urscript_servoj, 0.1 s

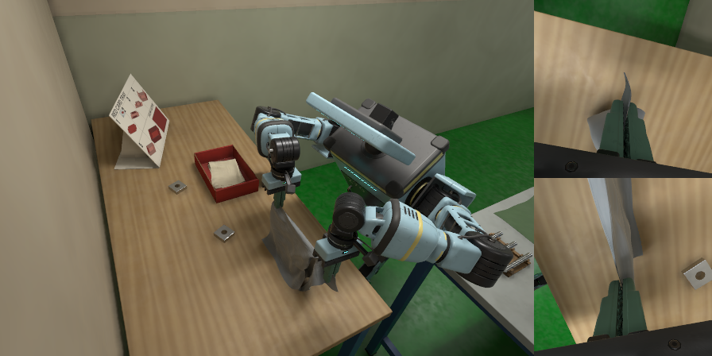R joints 144 16 -83 84 107 -103 -11, 517 -39 984, 0 1 -100, 99 -13 0, 3. L joints 154 42 -99 94 -77 98 -46, 558 248 982, 13 9 -99, 99 -12 12, 3. Torso joints 270. Base. Camera 993 531 1688, -46 -62 -63, -83 55 6
servoj([2.5142, 0.2733, -1.4532, 1.4705, 1.8726, -1.7934, -0.1939]) # right
rq_move(249) # right
servoj([2.6897, 0.7243, -1.7291, 1.6359, -1.3488, 1.7174, -0.7995]) # left
rq_move(249) # left
set_torso([0.270])
set_base([0.000, 0.000, 0.0000])

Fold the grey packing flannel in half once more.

servoj([2.5315, 0.2587, -1.4529, 1.3982, 1.8698, -1.8263, -0.2526]) # right
rq_move(255) # right
servoj([2.6941, 0.6643, -1.7357, 1.5140, -1.3278, 1.7782, -0.8631]) # left
rq_move(255) # left
set_base([0.000, 0.000, -0.0001])
